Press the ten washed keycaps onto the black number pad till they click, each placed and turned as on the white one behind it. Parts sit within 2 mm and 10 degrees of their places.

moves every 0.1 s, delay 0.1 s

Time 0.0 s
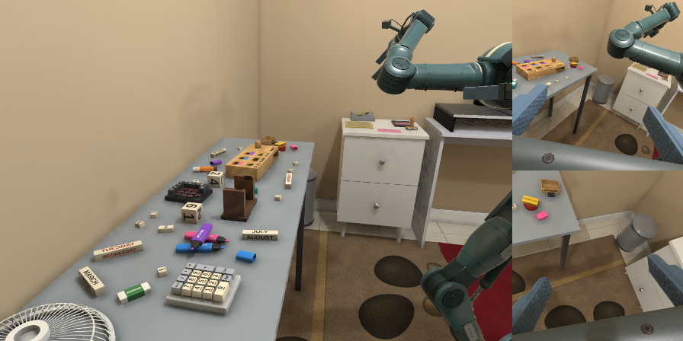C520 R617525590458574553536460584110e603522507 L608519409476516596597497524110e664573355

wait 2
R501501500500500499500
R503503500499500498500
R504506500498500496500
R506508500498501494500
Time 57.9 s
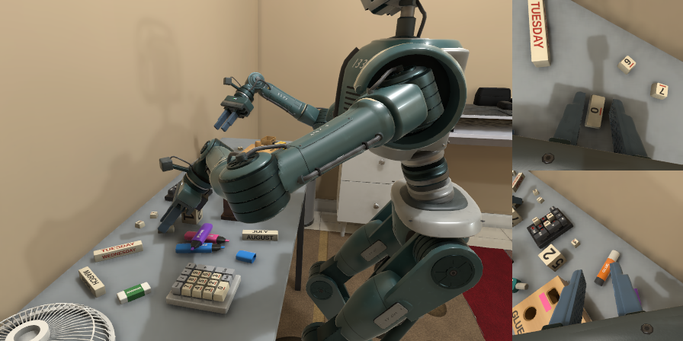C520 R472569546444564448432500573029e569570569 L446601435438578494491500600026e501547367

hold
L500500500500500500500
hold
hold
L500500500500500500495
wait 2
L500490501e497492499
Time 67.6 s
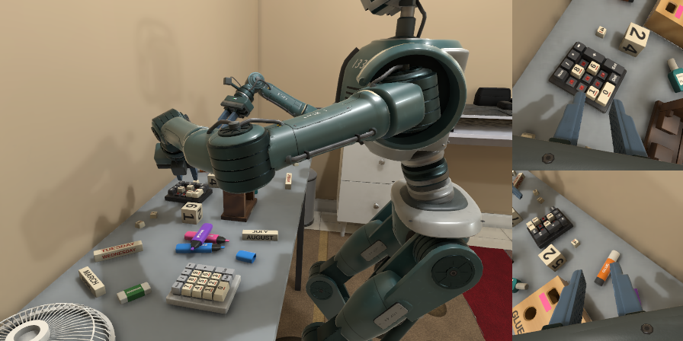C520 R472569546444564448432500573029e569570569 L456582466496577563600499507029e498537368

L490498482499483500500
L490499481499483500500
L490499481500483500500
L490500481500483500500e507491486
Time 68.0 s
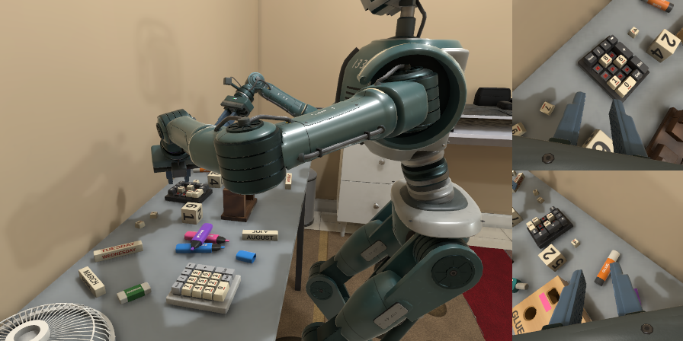C520 R472569546444564448432500573029e569570569 L451581458480578560594499533029e501534360

L490501481500482500500e506493489
L490501482500482500500
L491503482499483500500
L491504482499483500500
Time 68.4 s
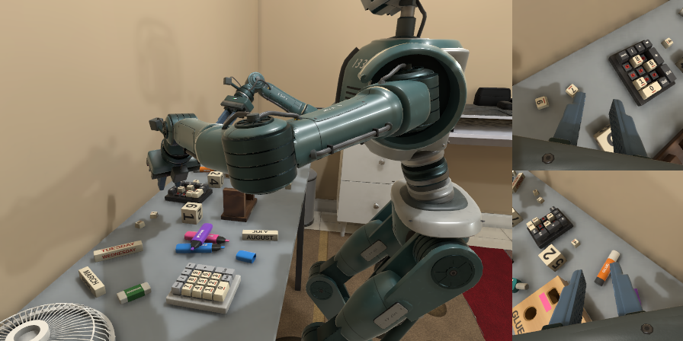C520 R472569546444564448432500573029e569570569 L447582449464578552582500557029e504532356

L490504482500483500500
L491505482500483500500
L491506483500483500500
L492508485500484500500
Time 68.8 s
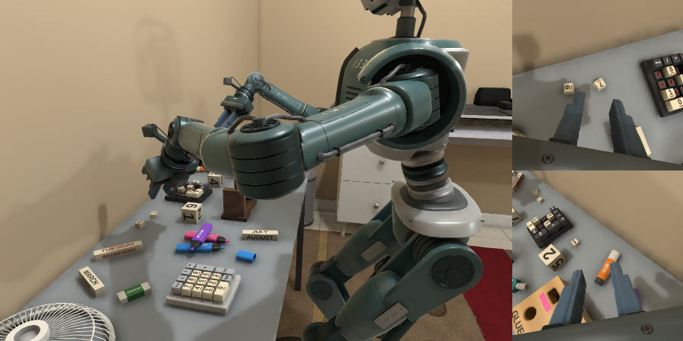C520 R472569546444564448432500573029e569570569 L443584441452577541565500576029e505533354

L493509487500485500500
L495510490499488500500
L496509493499491500500
L497507495500493500500
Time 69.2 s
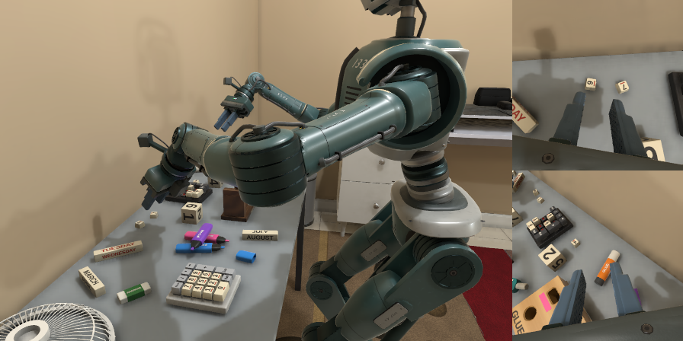C520 R472569546444564448432500573029e569570569 L440588437445578531549500587029e506536354

L499506497500496500500
hold
hold
hold
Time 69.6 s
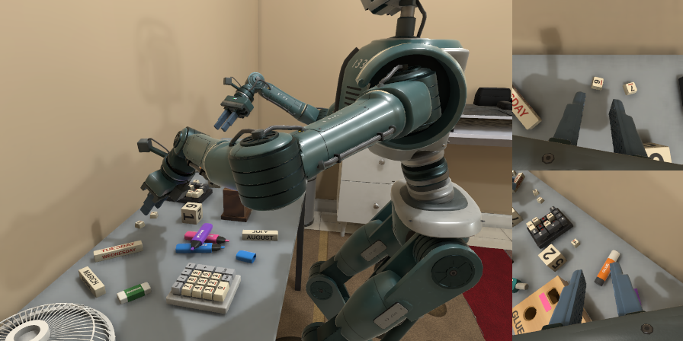C520 R472569546444564448432500573029e569570569 L440589436444578529546500589029e506537355

L494502503e496497504
L487505506
L481509510
L478513511
L482515509
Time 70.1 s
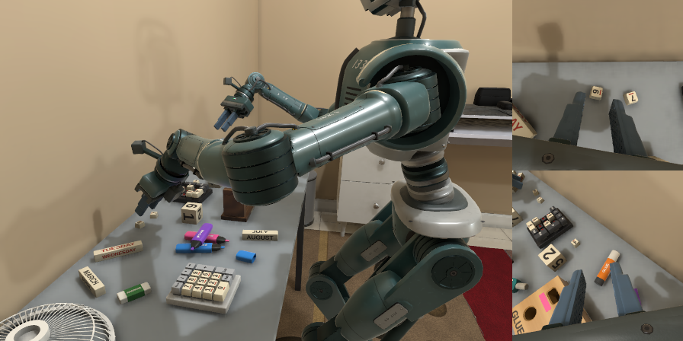C520 R472569546444564448432500573029e569570569 L433592439444578529546500589029e501538361

L489515506
L495513503
L498510501
L499508500
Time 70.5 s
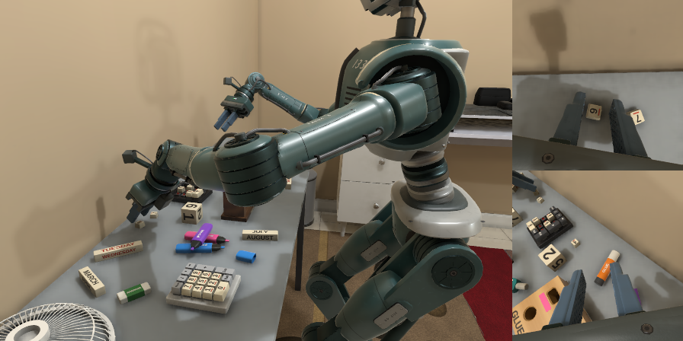C520 R472569546444564448432500573029e569570569 L429598442444578529546500589029e500541365

L500506499
L500503500
hold
hold
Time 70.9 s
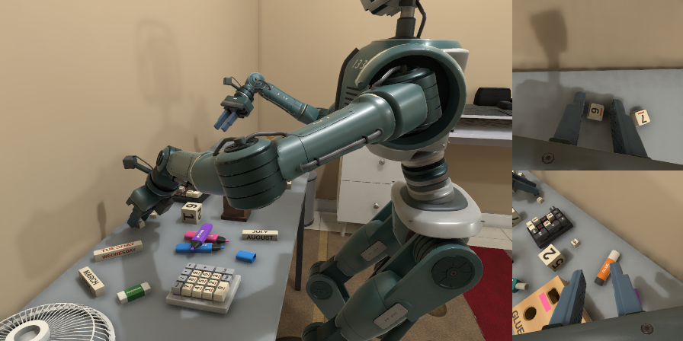C520 R472569546444564448432500573029e569570569 L429600442444578529546500589029e500541365

hold
L501499500500500500496
L501499500500500500481
hold
hold
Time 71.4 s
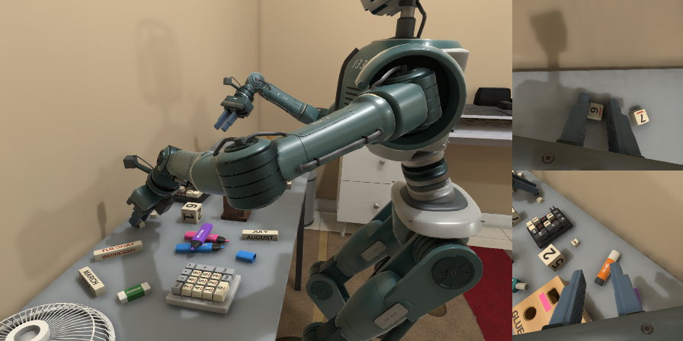C520 R472569546444564448432500573029e569570569 L429600442444578529546500589015e500541365

hold
hold
L500500499500500500495
hold
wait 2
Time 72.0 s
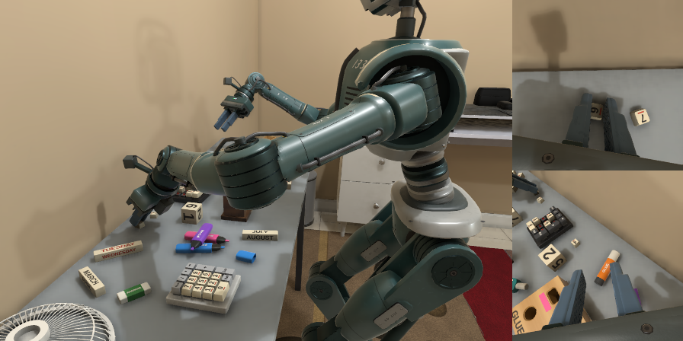C520 R472569546444564448432500573029e569570569 L429600441444578529546500589015e500541365

L501490501
L503479501
L508470501500505500500
L514467503500511500500e504481486
L517470506500514500500e504481487
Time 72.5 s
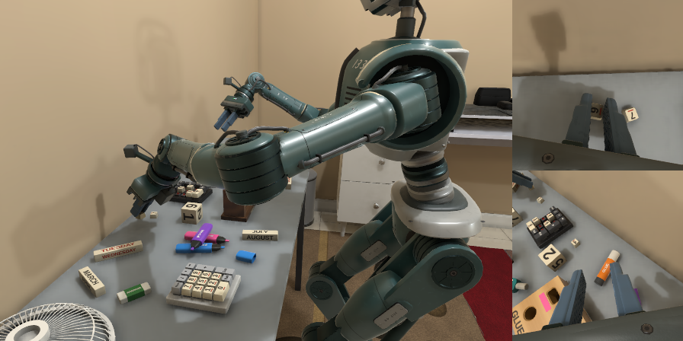C520 R472569546444564448432500573029e569570569 L432590442445578532551500586015e501536361

L519476509500517499500
L518482510500518499500
L515486510501518500500
L514489512501518500500
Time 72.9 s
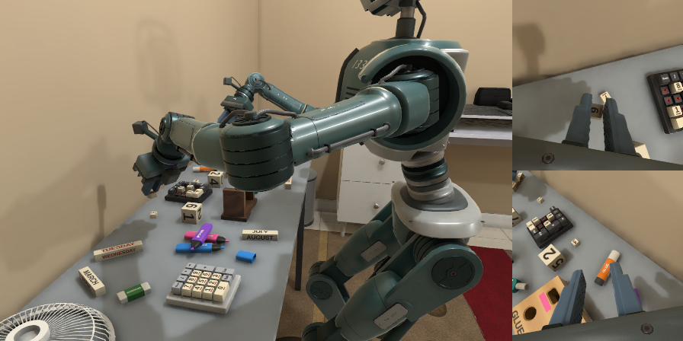C520 R472569546444564448432500573029e569570569 L440580446456578544571500570015e503531357

L513491513500518500500
L511493514500518500500
L509494515500518500500
L507495516500518500500
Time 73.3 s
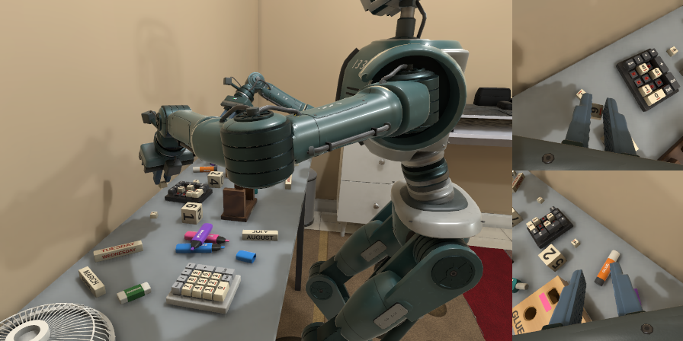C520 R472569546444564448432500573029e569570569 L445576451470578555588500548015e502530358

L506496516500518500500
L504496516500517500500
L503496516500517500500
L502496517500518500500
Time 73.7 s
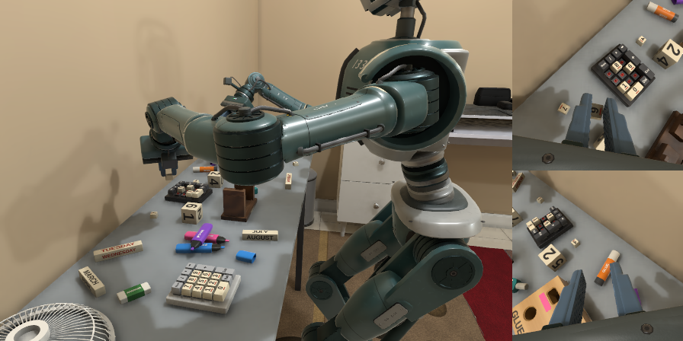C520 R472569546444564448432500573029e569570569 L448574459486578561597500523015e498532365

L500496518500518500500
L498496518500518500500
L496495517500518501500
L496495516501516501500
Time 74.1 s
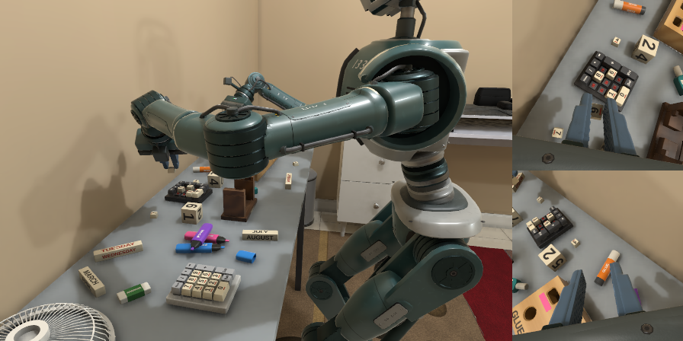C520 R472569546444564448432500573029e569570569 L447573467503578562600500495015e494533377

L496495515501515500500
L496496512500512500500
L497497509500509501500
L499498505500506501500
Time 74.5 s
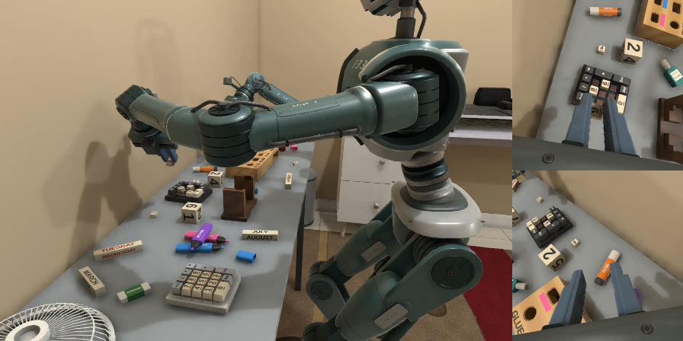C520 R472569546444564448432500573029e569570569 L446571473516578561597500474015e491532388

L500498502500504500500
L500499501
hold
hold
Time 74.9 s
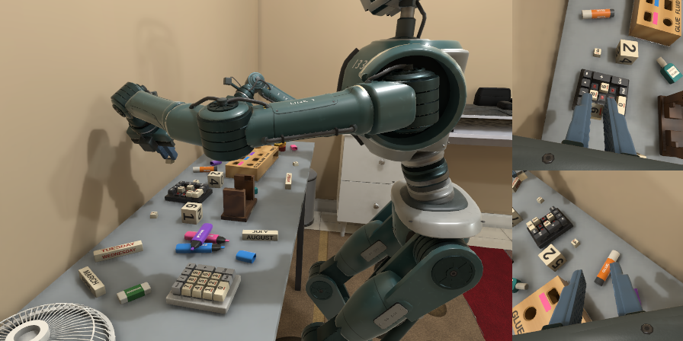C520 R472569546444564448432500573029e569570569 L446570474519578560595500469015e490532390

hold
L503506509
L507513520
L510525529
L510534530
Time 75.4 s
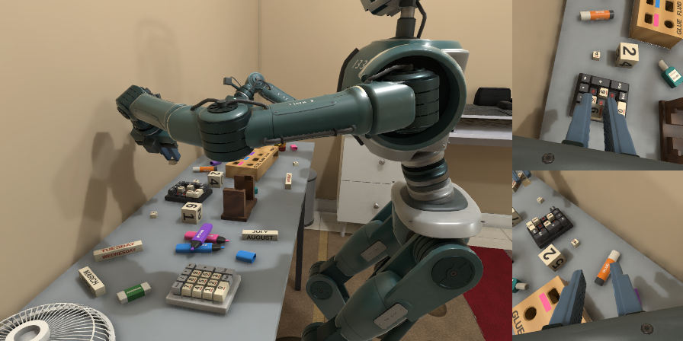C520 R472569546444564448432500573029e569570569 L448574480519578560595500469015e490535395

L508535522
L504530512
L501523505
L501518502
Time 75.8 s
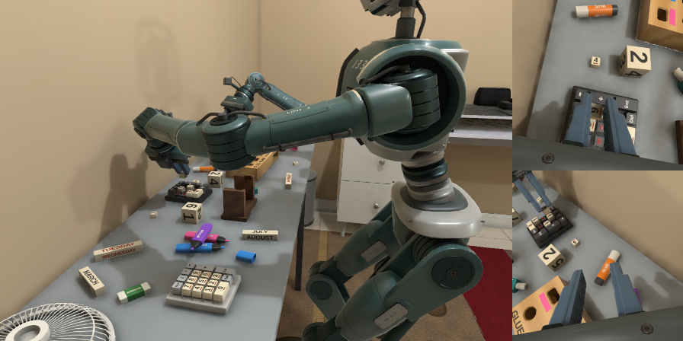C520 R472569546444564448432500573029e569570569 L451589488519578560595500469015e492542400

L500512500
L500507500
L500502500
L500501500
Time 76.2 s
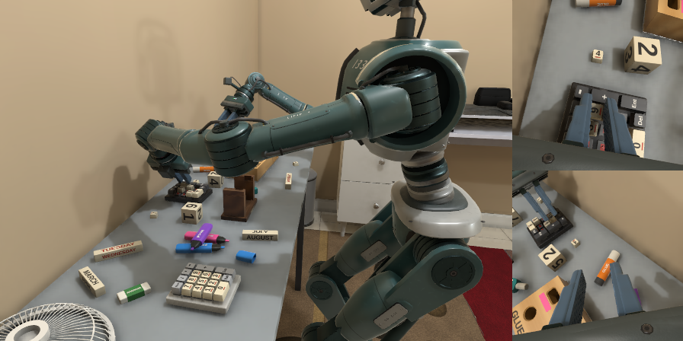C520 R472569546444564448432500573029e569570569 L451593488519578560595500469015e492543401

hold
L500500500
hold
hold
L499501500
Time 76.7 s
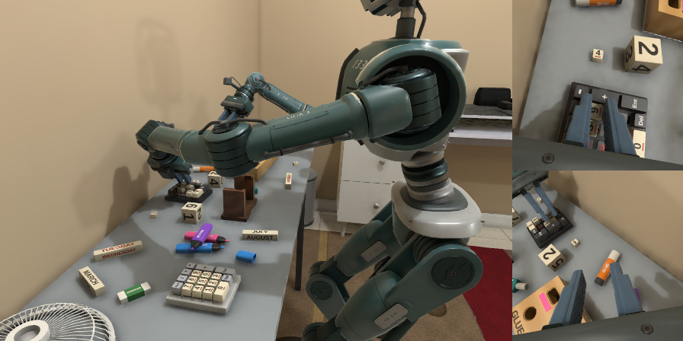C520 R472569546444564448432500573029e569570569 L451593488519578560595500469015e492543401

L499502500
hold
L500501500500500500510
L500500500500500500508
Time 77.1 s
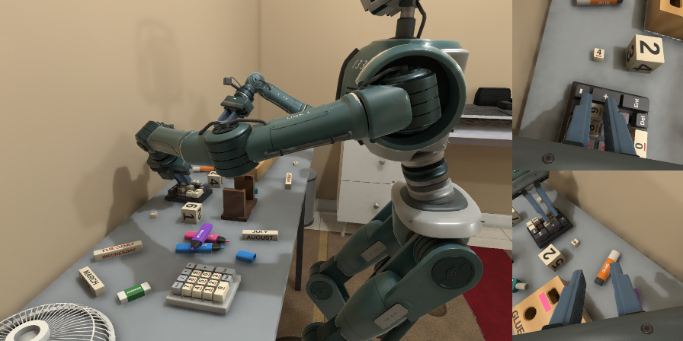C520 R472569546444564448432500573029e569570569 L451594488519578560595500470016e492544401

hold
hold
hold
L500498500
L500497500
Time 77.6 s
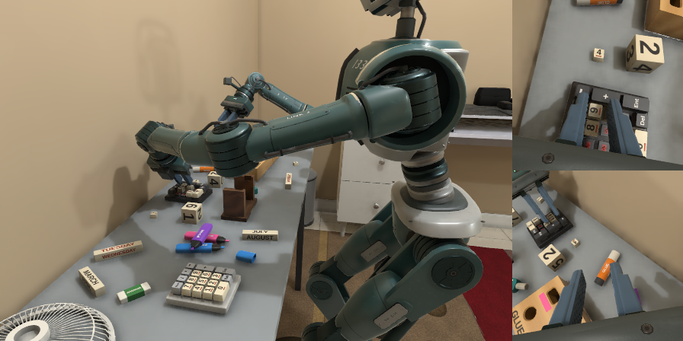C520 R472569546444564448432500573029e569570569 L451594488519578560595500469023e492544401

L500497500
L500498500
hold
L500499500
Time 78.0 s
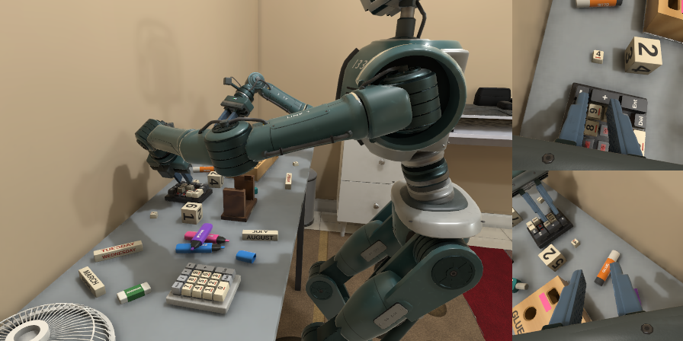C520 R472569546444564448432500573029e569570569 L451593488519578560595500470023e492543401

hold
hold
L500500500500500500477
L500501500
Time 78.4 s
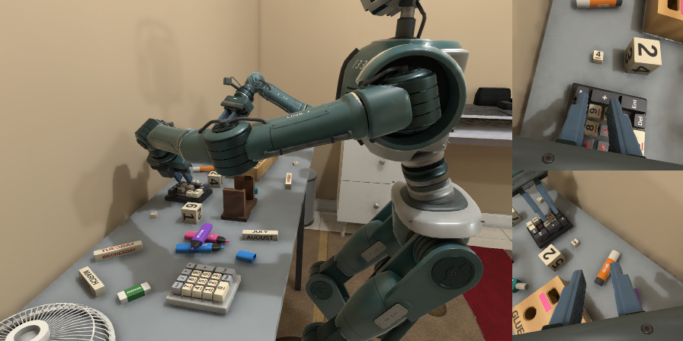C520 R472569546444564448432500573029e569570569 L451592488519578560595500470019e492543401

hold
hold
hold
hold
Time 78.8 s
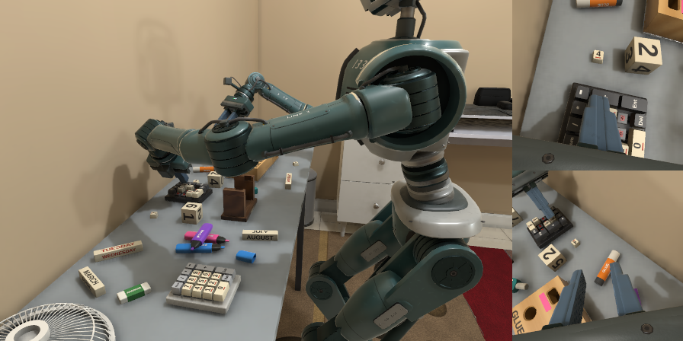C520 R472569546444564448432500573029e569570569 L451593488519578560595500470000e492543401

hold
L500501500
L500503500
L500508500
L500511500
L500514500
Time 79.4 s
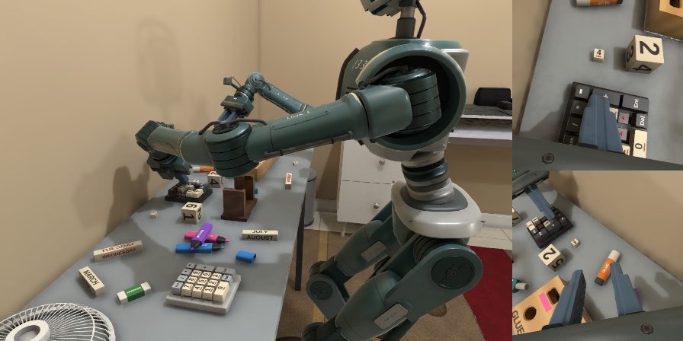C520 R472569546444564448432500573029e569570569 L451594488519577561595501470000e492544402

L500518500
L500519499
hold
hold
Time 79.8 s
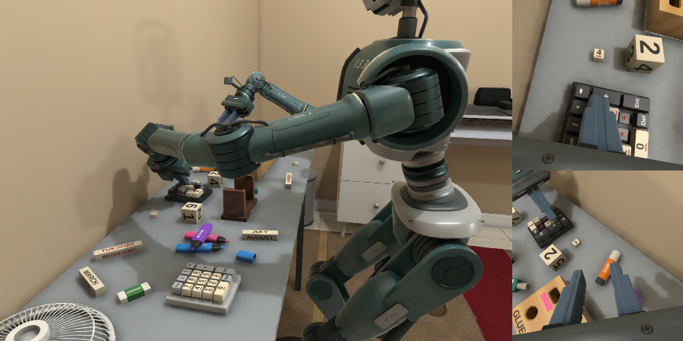C520 R473569545443564448432500573029e569570569 L451594488519576562595501469000e492545402

L500508500
L500498500
L499488498499499500500e497489494
L498478493500498500529
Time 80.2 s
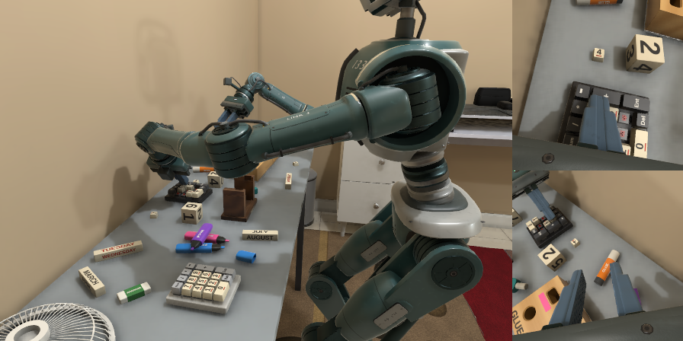C520 R472569546444564448432500573029e569570569 L450592488519577561595500470000e492542401

L494475480501496500500
L490478468502494500500
L487484457502492499500
L486491452503491499500
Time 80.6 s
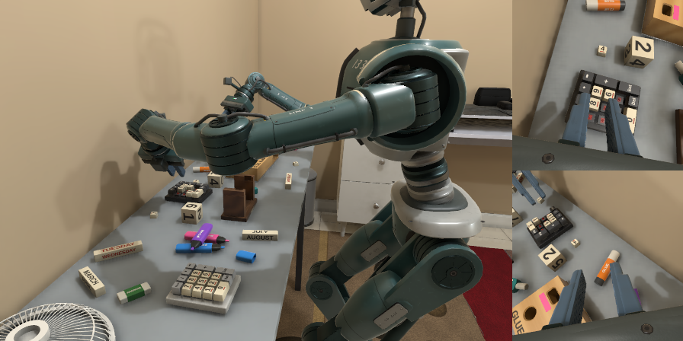C520 R472569546444564448432500573029e569570569 L446583475514576564598500479028e492538387

L485497449503491499500
L485503449503491499500
L486507453503491499500
L489511459502492500500
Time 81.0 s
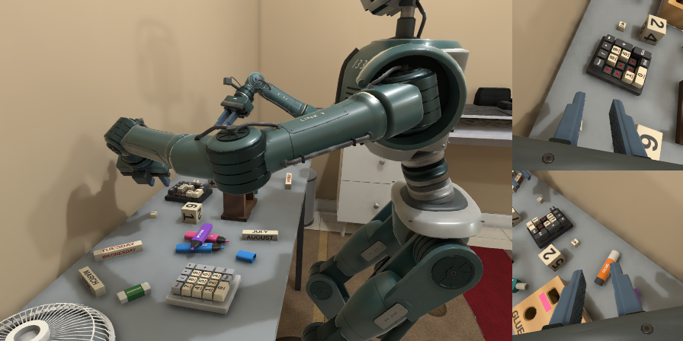C520 R472569546444564448432500573029e569570569 L440583453505573569600500493029e497540370

L490514468502493500500
L493515477502495500500
L496513486501497500500
L498509494500498500500
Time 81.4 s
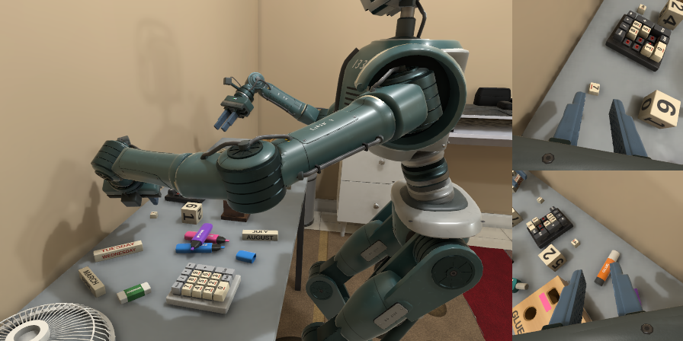C520 R472569546444564448432500573029e569570569 L436589442499571571600500501029e501543364

L499505498
hold
hold
hold
L500501507
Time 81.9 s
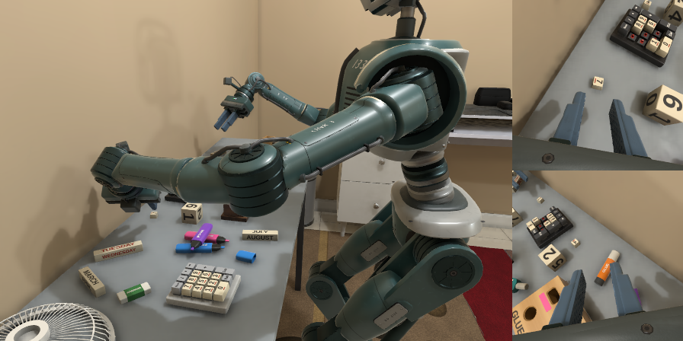C520 R472569546444564448432500573029e569570569 L436590441499571571600500502029e501543364

L500503515
L500508523
L500511526
L500513522
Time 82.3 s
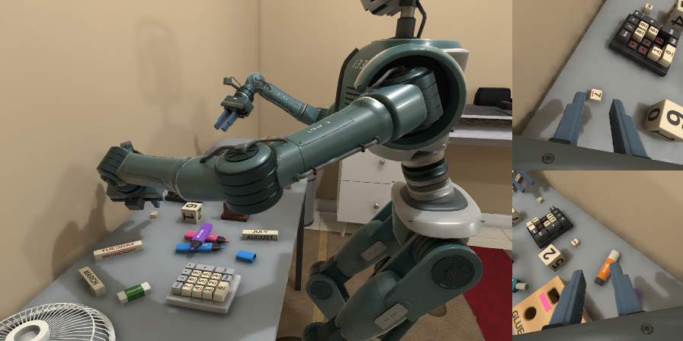C520 R472569546444564448432500573029e569570569 L436593450499571571600500502029e499545370

L500513514
L500512507
L500510503
L500508501
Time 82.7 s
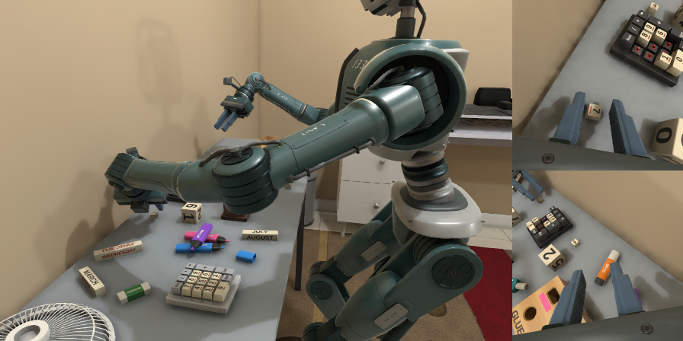C520 R472569546444564448432500573029e569570569 L436599454499571570600500502029e498548374

L500506501
hold
hold
hold
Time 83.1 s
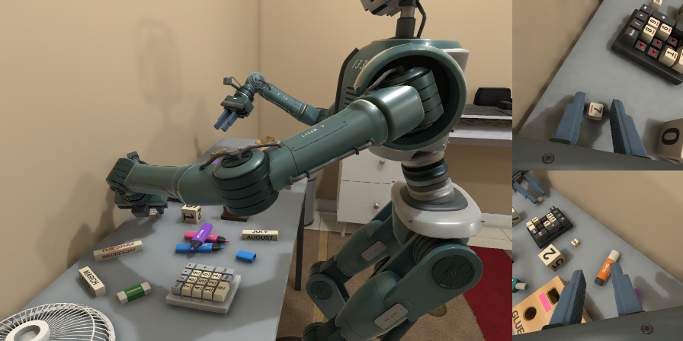C520 R472569546444564448432500573029e569570569 L436600455499571571600500502029e498549375

L500500500500500500481
hold
hold
hold
hold
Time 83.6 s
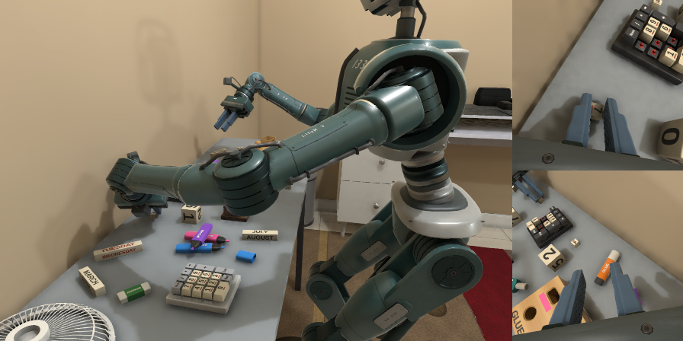C520 R472569546444564448432500573029e569570569 L436600455499571571600500502015e498549375

L500500500500500500495
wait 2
L502493499
L506485498
L516483494
L525485490e510489471
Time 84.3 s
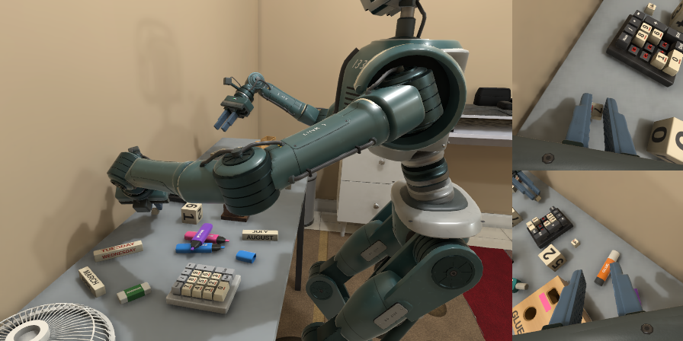C520 R472569546444564448432500573029e569570569 L440595453499571570600500502015e500546369

L525491491
L519496494
L510500497
hold
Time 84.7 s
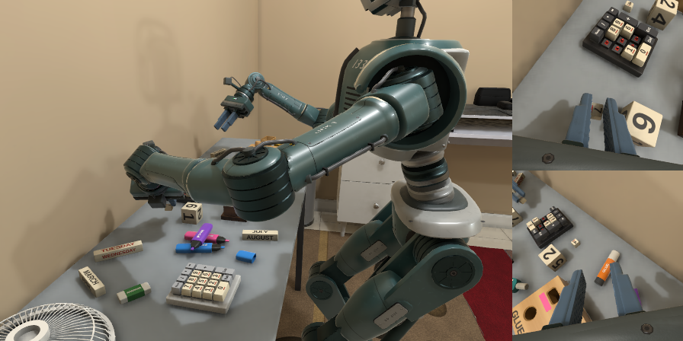C520 R472569546444564448432500573029e569570569 L448593450499571570600500502015e503544361

L500500500
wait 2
R500495500e499497498 L500495500e500495500
R500487500e499489498 L500487500e500486500
R500479500e499481499 L500479500e500480500
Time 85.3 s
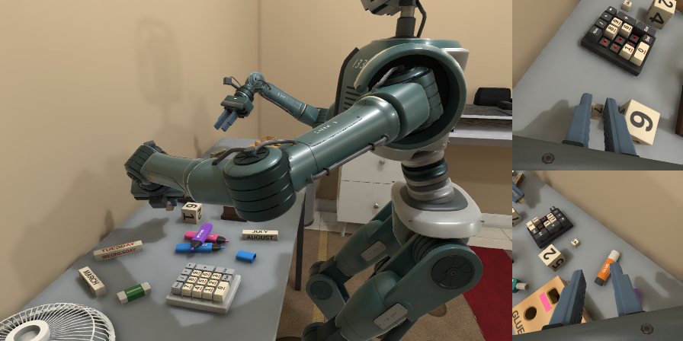C520 R472567546444564448432500573029e569568569 L448591450499571571600500502015e503541361

R500476500e499478500 L500476500e500478500
R500477500e499478501 L500477500e500478500
R500480500e500480501 L500480500e500480500
R500486500e502483499 L500486500e500483501
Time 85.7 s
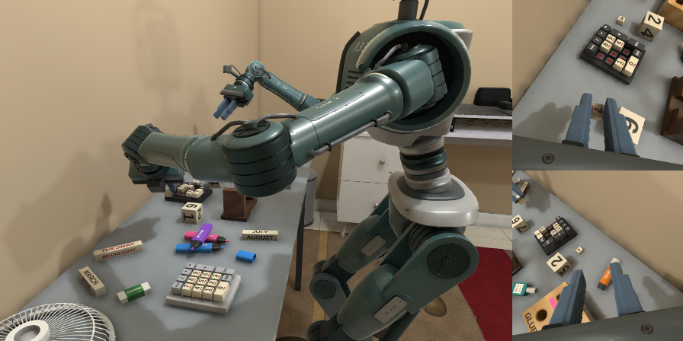C520 R472557546444564448432500573029e568558569 L448581450499571571600500502015e503531361

L500494500
hold
hold
hold
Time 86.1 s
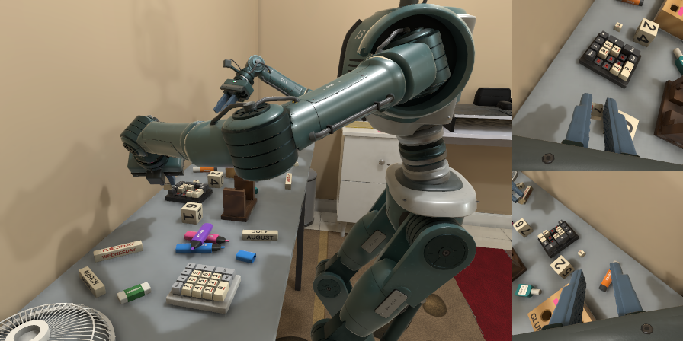C520 R472555546444564448432500573029e569556569 L448578450499571571600500502015e503529361

hold
hold
B499498500
B499495500
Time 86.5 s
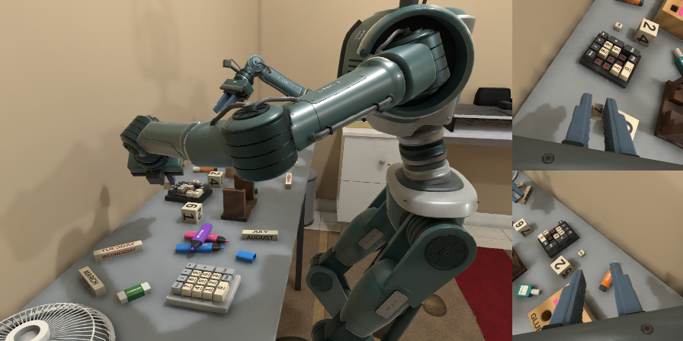C520 R472555546444564448432500573029e569556569 L448578450499571571600500502015e503529361

B500493500
B500490500
B500487499
B500484499
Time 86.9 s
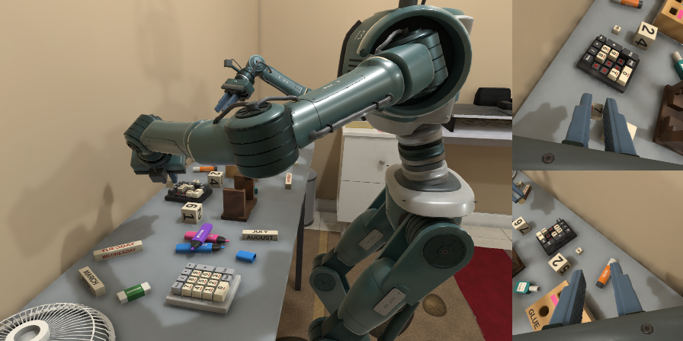C520 R474554550444564448432500573029e570556573 L449578455499571571600500502015e504529365

B500481500
R500500500 B500479500
B500477499
B500474499
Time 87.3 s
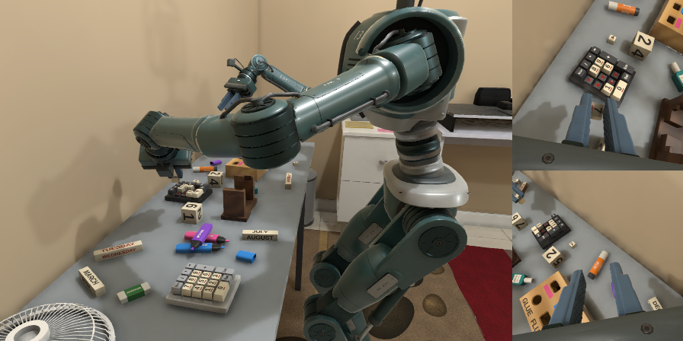C520 R476554559444564448432500574029e572556582 L451578464499571571600500501015e506529375

B499472499
B499470499
B500468499
B500467499
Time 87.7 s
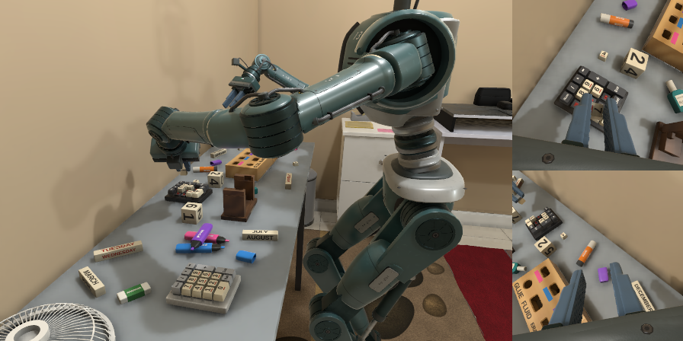C520 R479554573443564448432500574029e576556595 L454578477499571571600500501015e509529388

B500466499
B500464499
B499463499
B499463499
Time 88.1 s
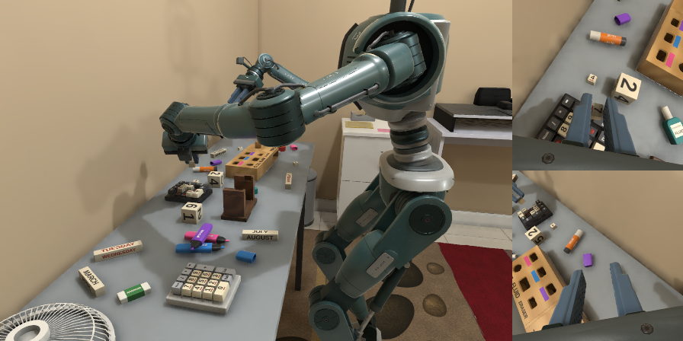C520 R483555589443564448433500574029e579556611 L458578494499571571600500501015e512529404

B500462499
B500461499
B499461499
B499462499
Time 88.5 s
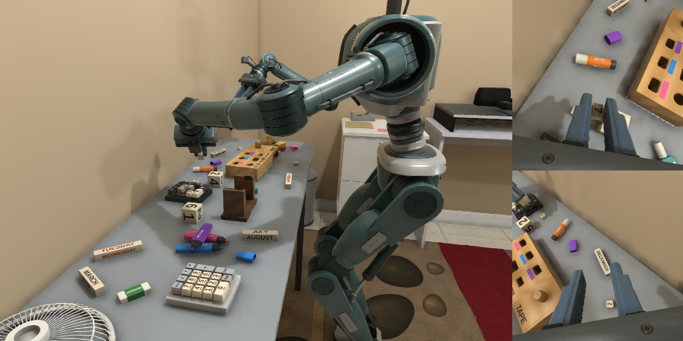C520 R487555606443564449433500574029e584556628 L462578511500571571600500500015e516529421

B500462499
B500463499
B500463499
B499464499
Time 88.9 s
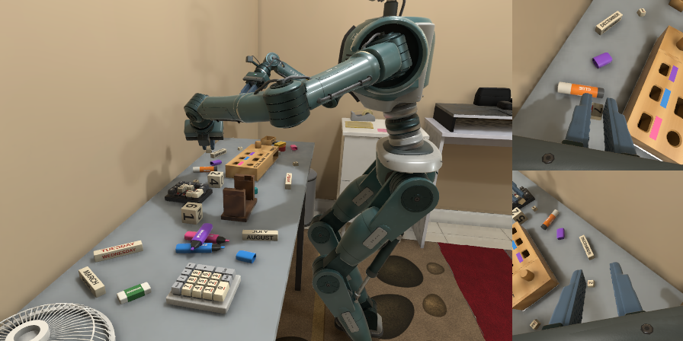C520 R491554623443564449433500574029e588556644 L466578528500571571600500500015e520529437

B499466499
B500467499
B500468499
B500470499
